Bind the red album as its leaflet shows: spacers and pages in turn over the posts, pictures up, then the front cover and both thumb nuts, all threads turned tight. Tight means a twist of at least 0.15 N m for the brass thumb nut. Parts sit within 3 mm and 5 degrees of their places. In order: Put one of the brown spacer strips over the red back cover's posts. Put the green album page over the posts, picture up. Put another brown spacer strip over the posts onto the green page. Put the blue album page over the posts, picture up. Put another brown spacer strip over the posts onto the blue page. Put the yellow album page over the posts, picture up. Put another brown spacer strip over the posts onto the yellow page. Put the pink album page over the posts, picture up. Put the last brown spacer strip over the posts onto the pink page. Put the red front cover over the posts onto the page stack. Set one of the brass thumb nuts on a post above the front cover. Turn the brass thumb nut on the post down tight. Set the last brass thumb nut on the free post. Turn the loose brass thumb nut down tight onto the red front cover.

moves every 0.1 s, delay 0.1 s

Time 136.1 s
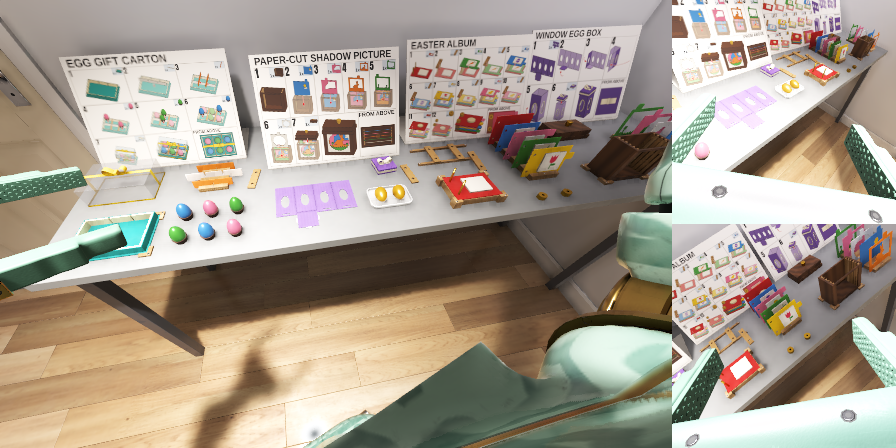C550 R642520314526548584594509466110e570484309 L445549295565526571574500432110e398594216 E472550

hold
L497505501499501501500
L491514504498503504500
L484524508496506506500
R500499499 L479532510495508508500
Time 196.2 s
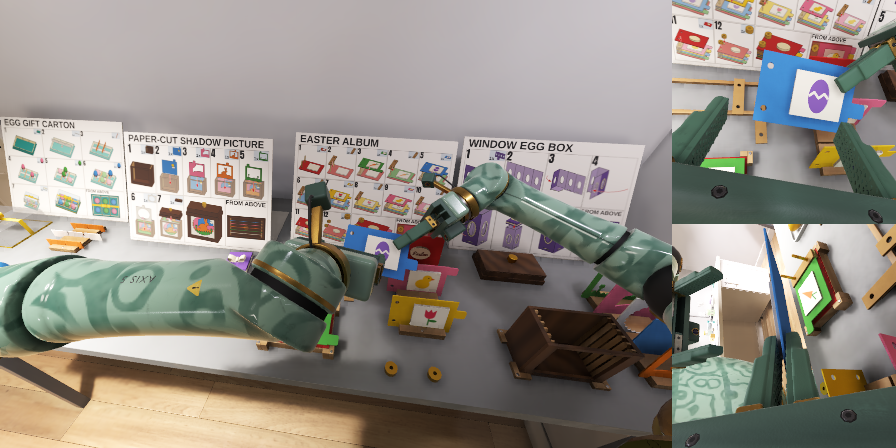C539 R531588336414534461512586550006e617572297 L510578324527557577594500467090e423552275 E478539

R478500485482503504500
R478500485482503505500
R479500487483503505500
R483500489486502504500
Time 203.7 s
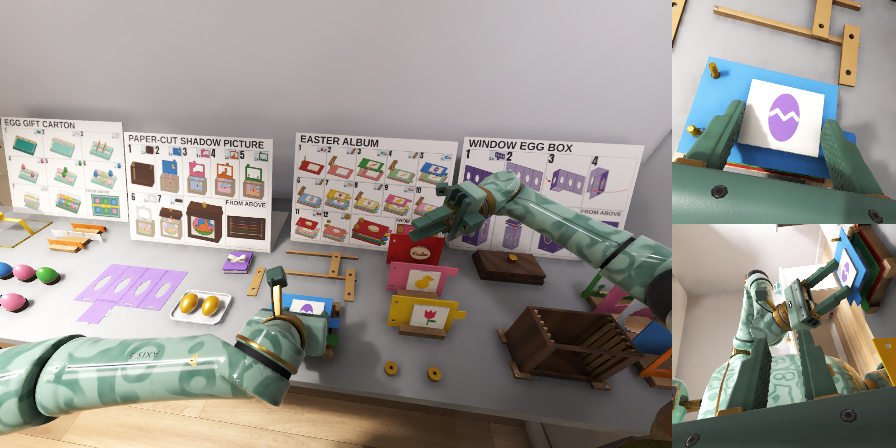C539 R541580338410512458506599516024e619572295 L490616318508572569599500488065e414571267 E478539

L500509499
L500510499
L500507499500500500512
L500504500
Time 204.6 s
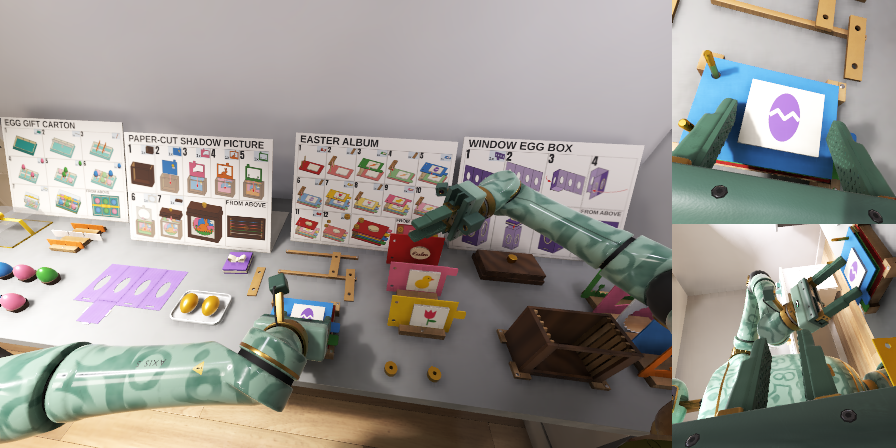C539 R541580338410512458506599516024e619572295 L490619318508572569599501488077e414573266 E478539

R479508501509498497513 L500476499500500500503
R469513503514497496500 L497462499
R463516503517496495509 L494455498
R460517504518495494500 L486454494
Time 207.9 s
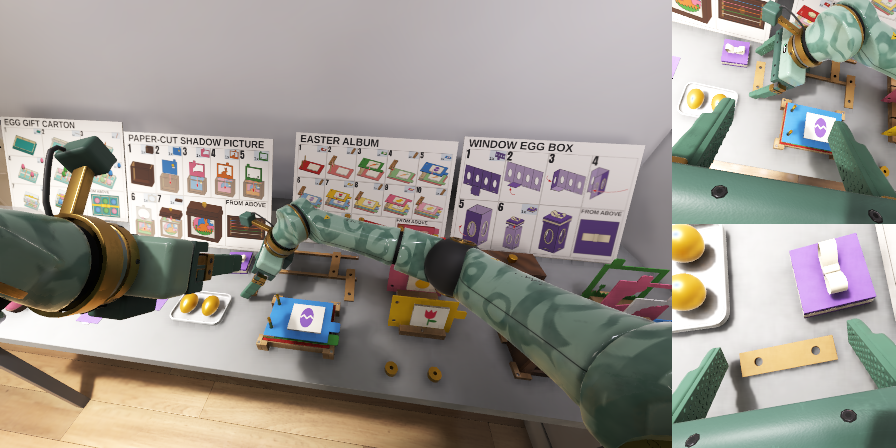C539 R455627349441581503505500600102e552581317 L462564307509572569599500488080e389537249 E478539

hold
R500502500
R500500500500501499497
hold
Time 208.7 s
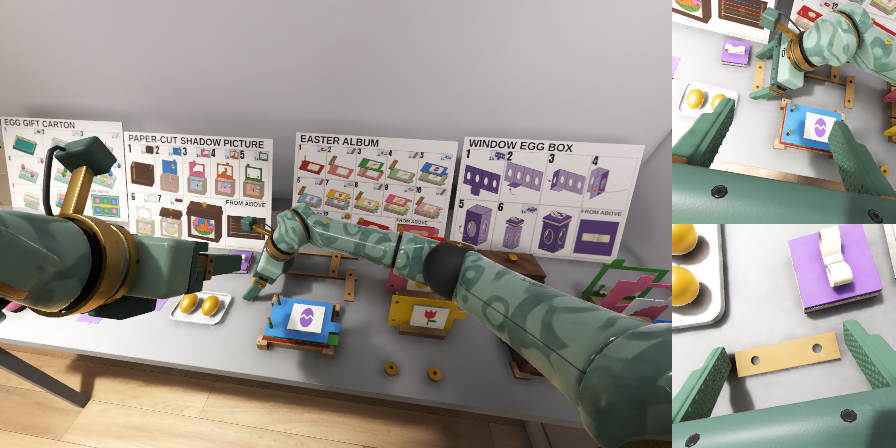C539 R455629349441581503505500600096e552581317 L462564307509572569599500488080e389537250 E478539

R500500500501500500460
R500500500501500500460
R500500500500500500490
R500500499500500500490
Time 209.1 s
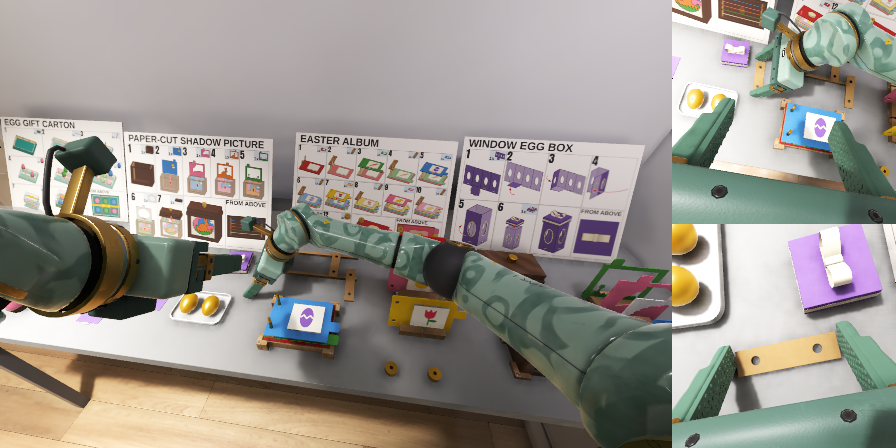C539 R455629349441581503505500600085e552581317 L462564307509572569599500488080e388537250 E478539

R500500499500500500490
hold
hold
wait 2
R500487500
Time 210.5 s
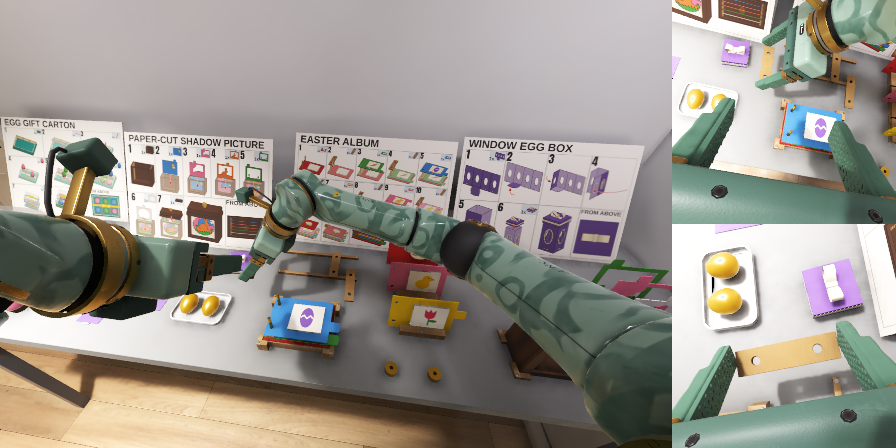C539 R461607343441581505507499600085e561574321 L462564307509572569599500487080e389537249 E478539

R533494463500503500500
R534499461499502500500
R533501463499502499500
R527501470499502499500
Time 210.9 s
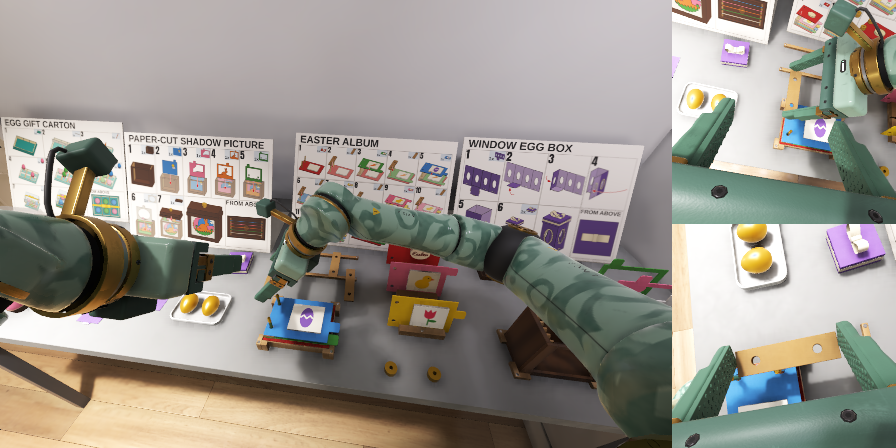C539 R475605328441581508512499599085e577575319 L462564307509572569599500487080e388537249 E478539

R520500478
R510500488
R503500495500500500500
hold
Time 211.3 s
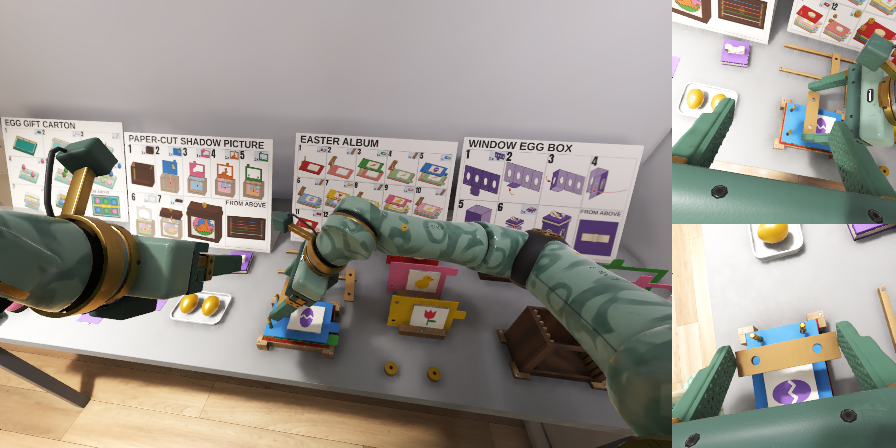C539 R480605322442581508513500599085e582576318 L462564307509572569599500488080e388537250 E478539

hold
R493504499499500501500
R485508498
R482510498499501501500
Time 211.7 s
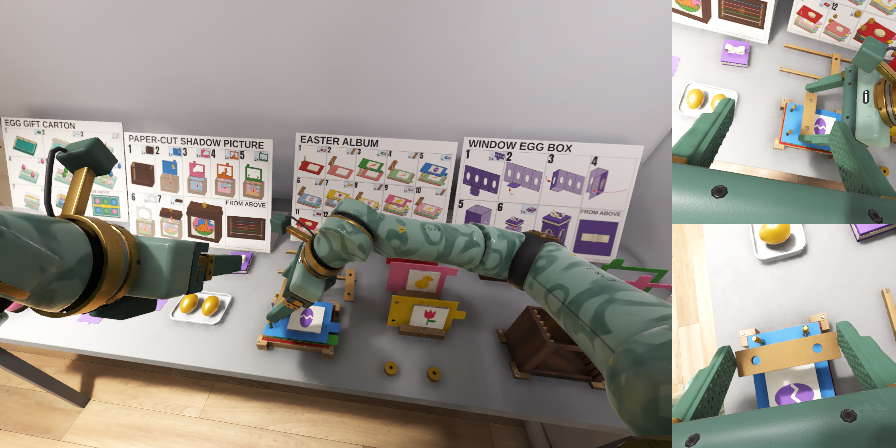C539 R477607322441581507513501599085e579577318 L462564307509572569599500488080e388537250 E478539

R485508498499501501500
R492507499
R497506499
hold
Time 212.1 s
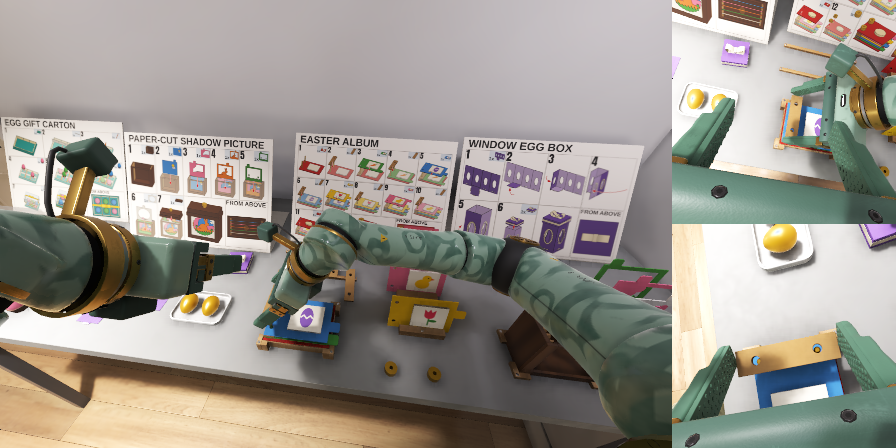C539 R472611321441580507514502599085e576580317 L462564307509572569599500488080e388537250 E478539

hold
hold
R501500500500499500500
R502501500
R501503500
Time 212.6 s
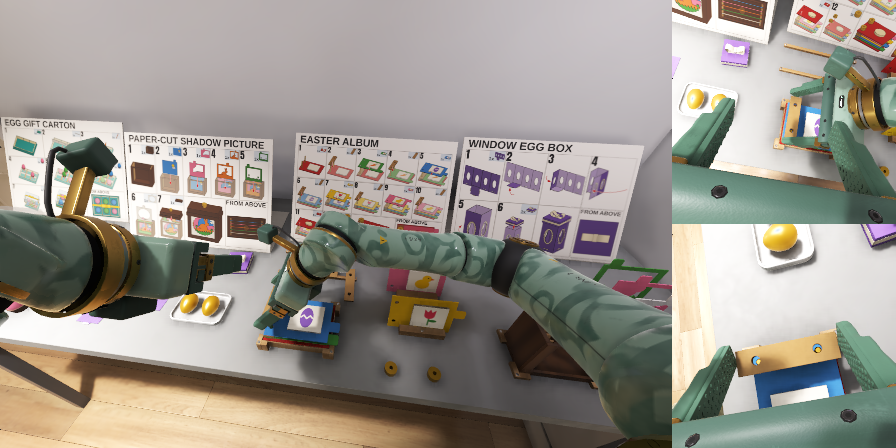C539 R473611321441580506513502599085e576580317 L462564307509572569599500488080e389537250 E478539

R500505500
R500507499
R500507499
R500508500
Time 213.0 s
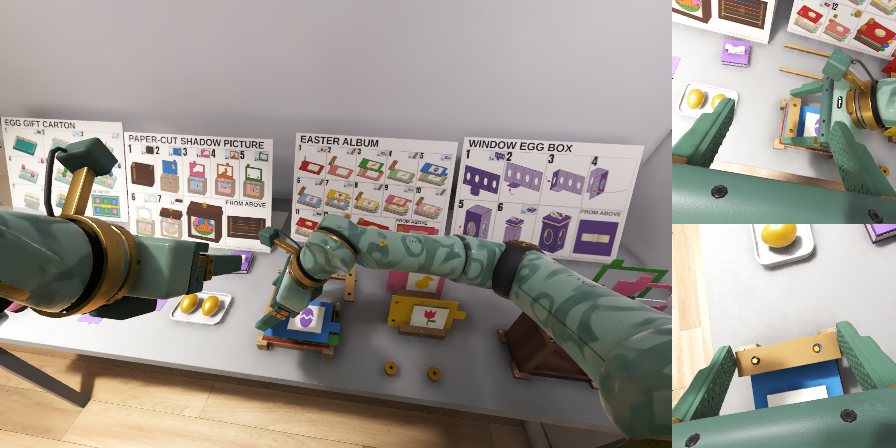C539 R473614321441580506513502599085e576581316 L462564307509572569599500488080e388537250 E478539

R501509500
R501506500
hold
hold
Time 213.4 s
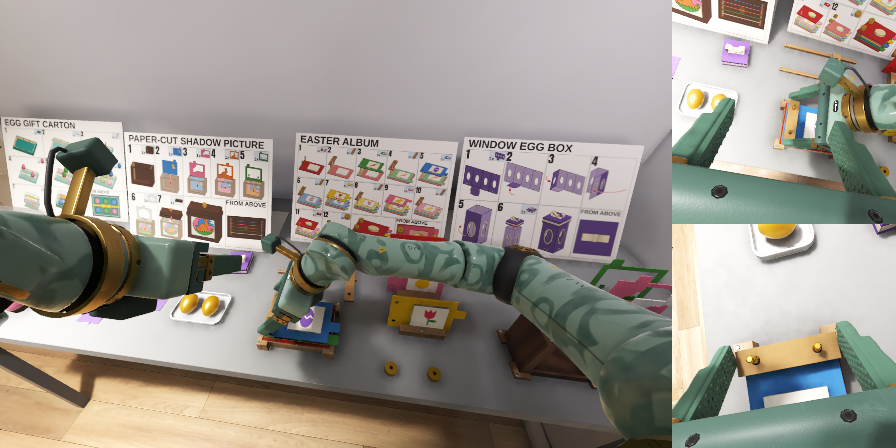C539 R473617321441580506513502599085e577582315 L462564307509572569599500488080e388537250 E478539

hold
R500504499
R500508499
R500509500
R500506500500500500512
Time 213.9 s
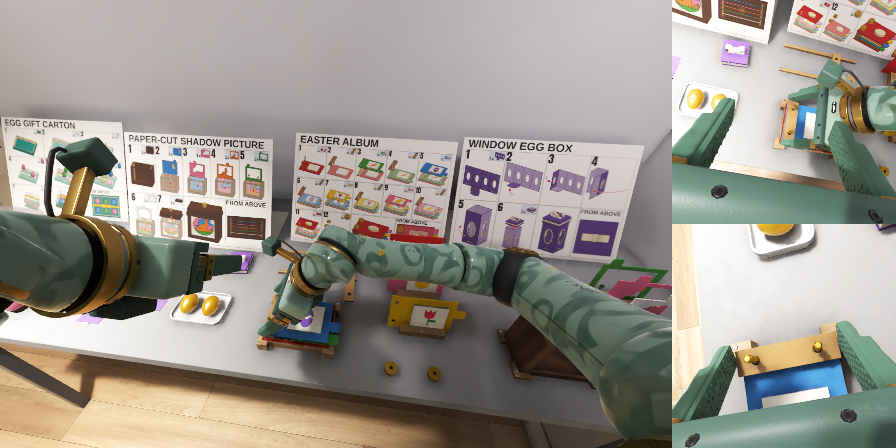C539 R473619321441580506513502599085e577584315 L462564307509572569599500488080e388537250 E478539

R500503499
hold
hold
hold
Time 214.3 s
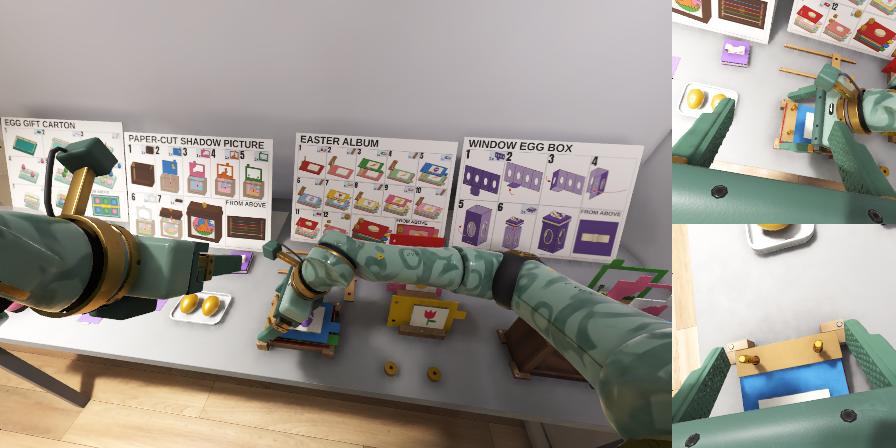C539 R473620321441580506513502599097e577584314 L462564307509572569599500488080e388537250 E478539

hold
R500488500
R501476500
R503469499
R507468499500500500494
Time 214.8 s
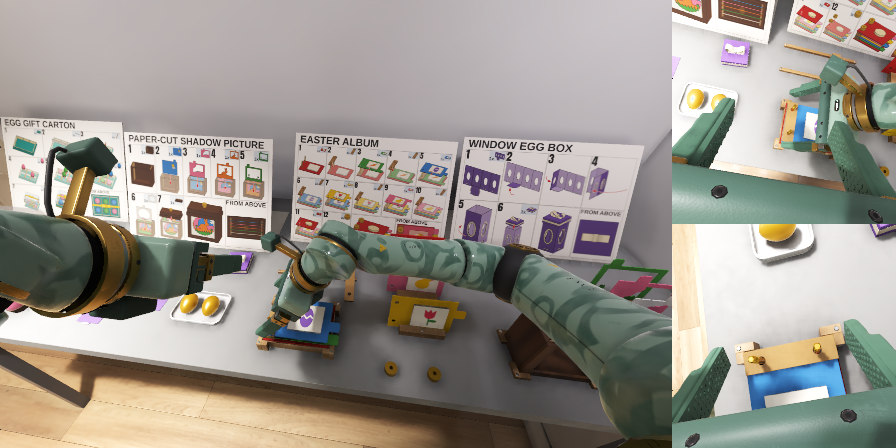C539 R473612321441580506513502599097e577580317 L462564307509572569599500488080e389537250 E478539

R519477500499500501500
R533488500498500502484
R544494500497500503500
R548495499498500503476
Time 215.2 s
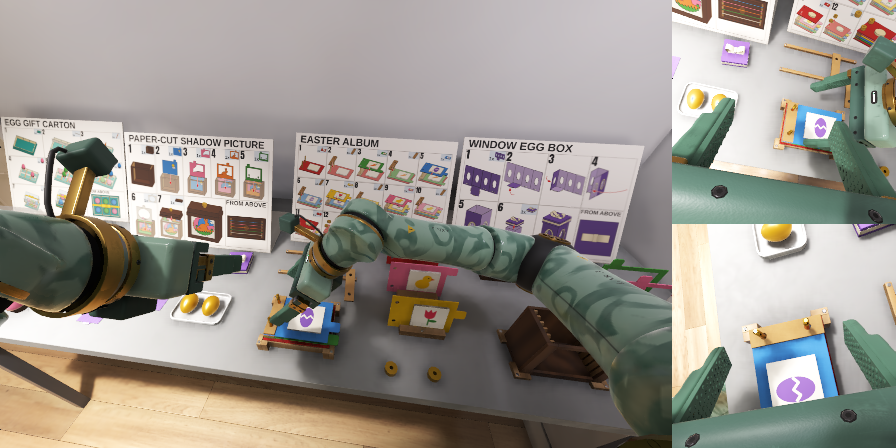C539 R486605321439579505513504599081e590576314 L462564307509572569599500487080e388537249 E478539

R550497499498500503500
R551497500497500503490
R551497500497500503500
R551497499498500503490
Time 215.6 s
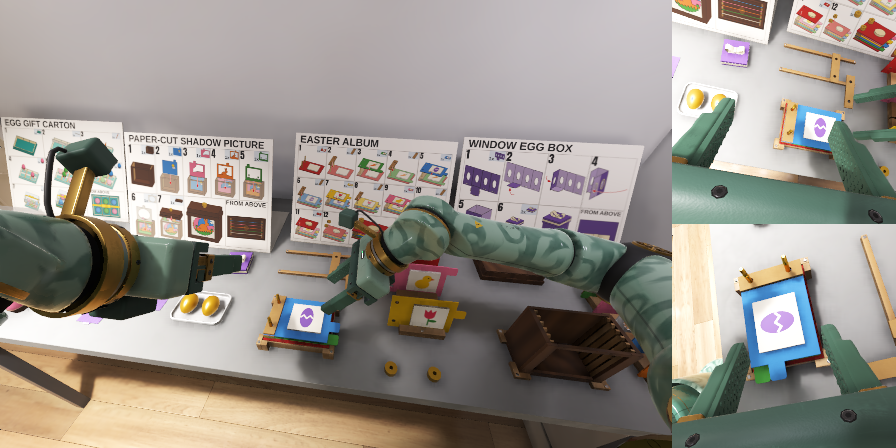C539 R507604321435576502513508599062e612569303 L462564307509572569599500487080e388537249 E478539

R551497499498500503500
R551497499497500503490
R551497500497500503500
R550497500497500503491
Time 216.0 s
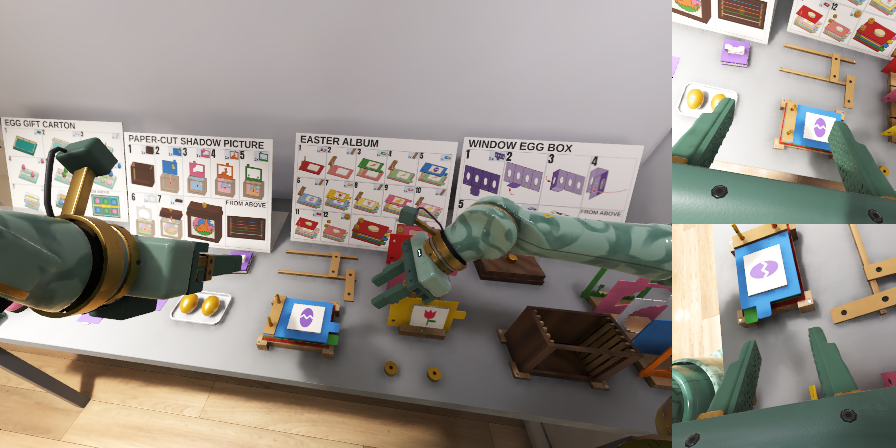C539 R529602321432573500513512598042e629552288 L462564307509572569599500487080e388537250 E478539

R550496500497500503500
R548496500498500503495
R539497500498501502500
R527498499498500502500
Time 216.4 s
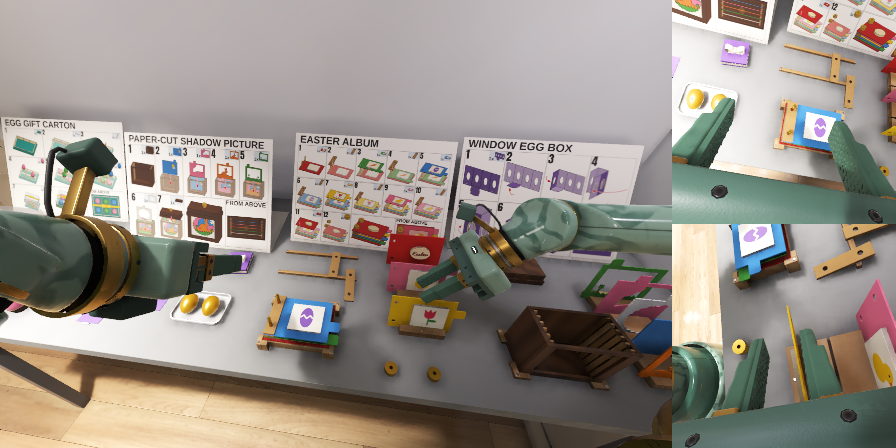C539 R548601321429570499514516598028e634533276 L462564307509572569599500487080e388537250 E478539

R513499499
R504499500
R500499499500500500500
hold
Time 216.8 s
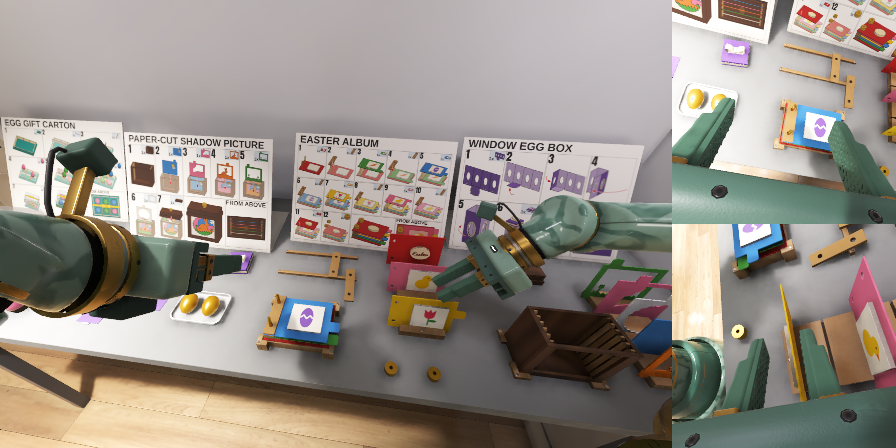C539 R552600321428569498513517598028e635531274 L462564307509572569599500488080e388537249 E478539

R500500499
R501501500 L502500500
R505508498 L510503503501501500500
R509515496499500499497 L521505507502503500503
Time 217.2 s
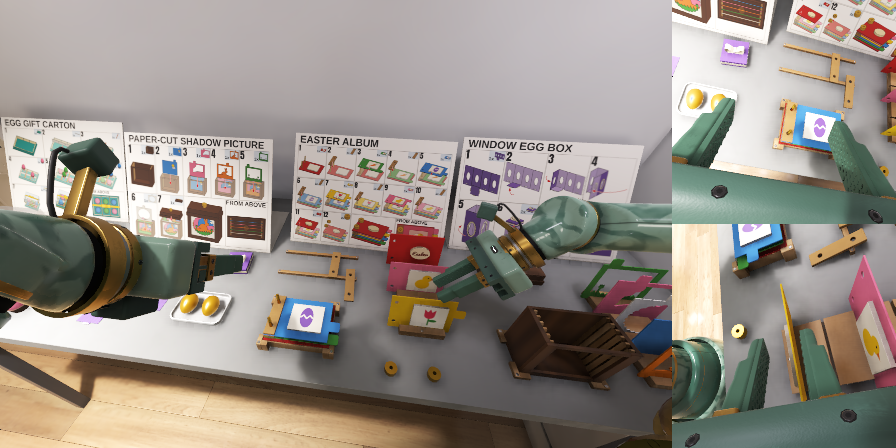C539 R553602321428569498513517598028e635531274 L464565308509571569599500487080e390537251 E478539

R512522495 L533509511504504499500
R511526495 L541511514505505499500
R506523495 L545512515505506499500
R502517496500500500495 L546512515505506498504
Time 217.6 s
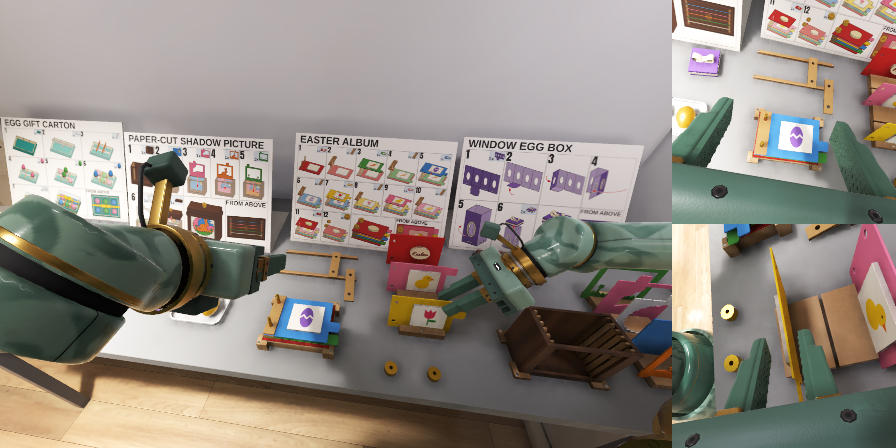C539 R556612319428570497513518598025e635533275 L480570313514567573598500480083e401541263 E478539

R501509498 L546512514506506498500
R500503499500500500480 L546512514506506498500e534522521
L545511514505506498500e533522518
L542511514505506498503
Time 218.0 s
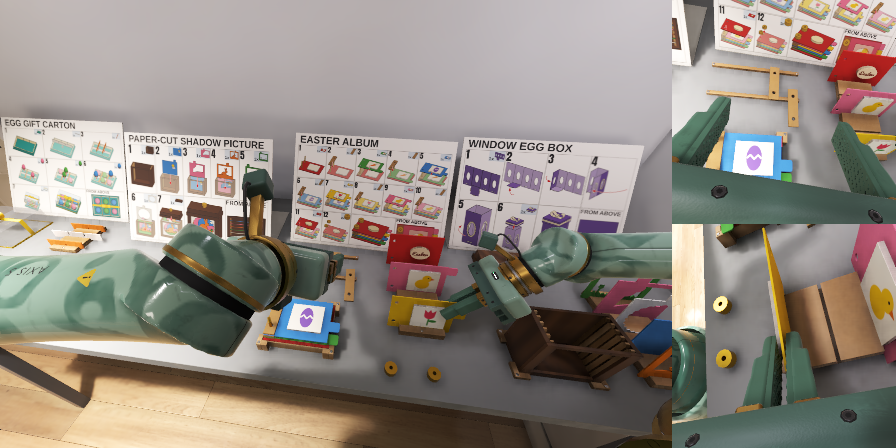C539 R557614318428570497513517598006e635534275 L499575320522562576596500472087e415549272 E478539

L534509511505505498500
L525506507504503499500
L513503503502502499500
hold
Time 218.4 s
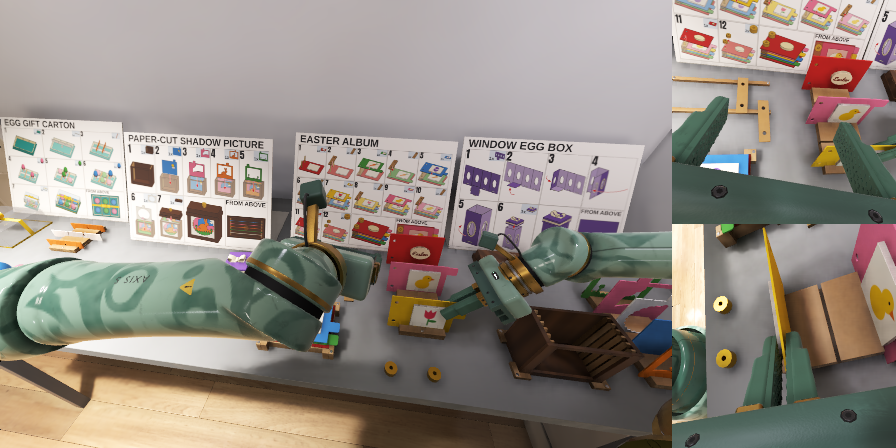C539 R556614318428570497513517598006e635534275 L510578324526557577595500468090e423553275 E478539

L500500500
hold
R500497500
R500487502
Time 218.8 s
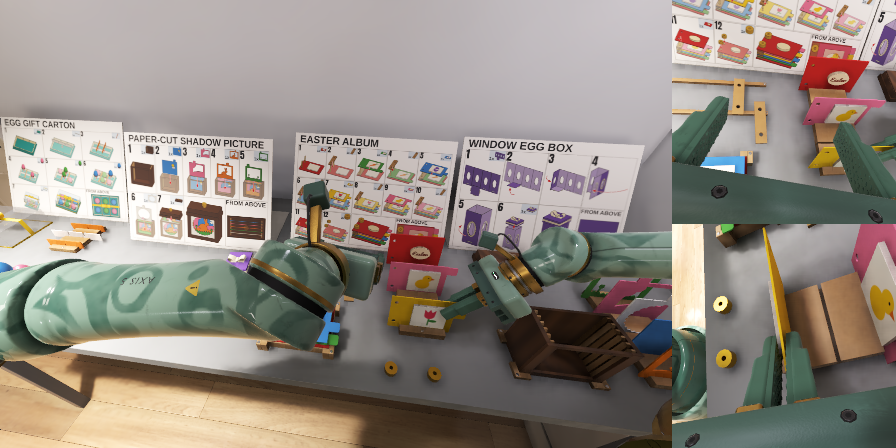C539 R557614318428570497513517598006e635534275 L510578324527557577594500467090e423554275 E478539

R501473504
R501460507
R500452508499500500500e501486488
R497453508497500501500e501493492
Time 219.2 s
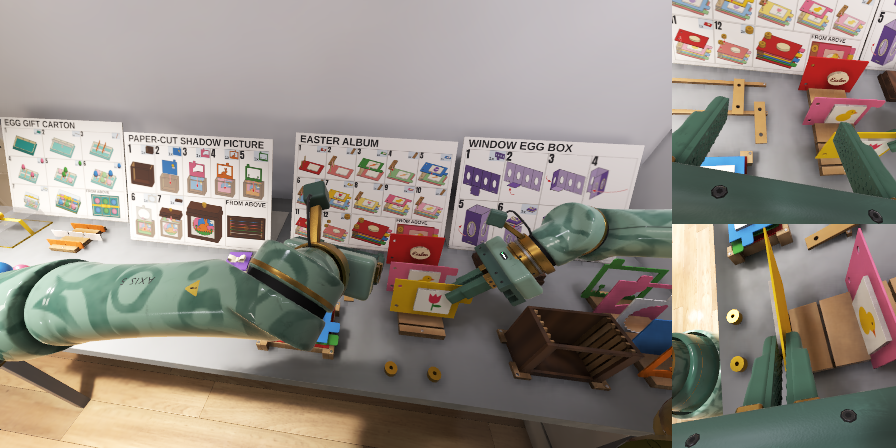C539 R557598321429570497513518598006e635528271 L510578324527557577594500467090e423554275 E478539

R494460507494501502500
R488476505489502503500
R482490503485502504500
R479499503482502505500
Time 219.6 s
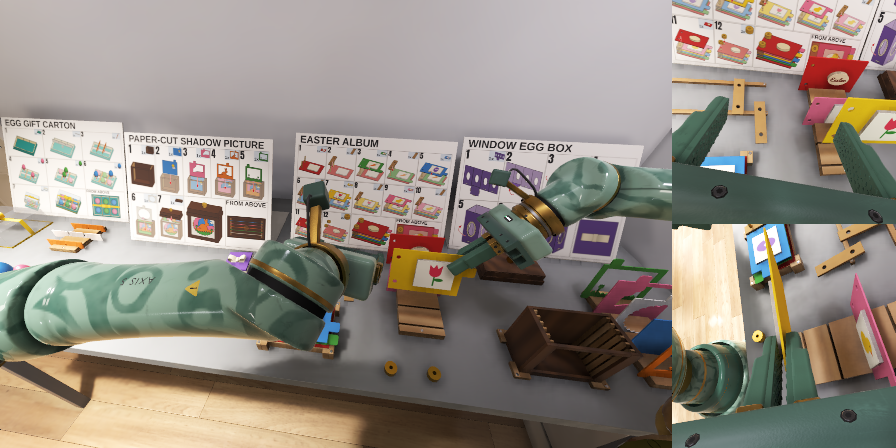C539 R552587323426566488514532593006e635531274 L510578324527557577594500467090e423554275 E478539

R479502502482503505500
R479502501482503505500
R479501501482503505500
R479501502482503505500
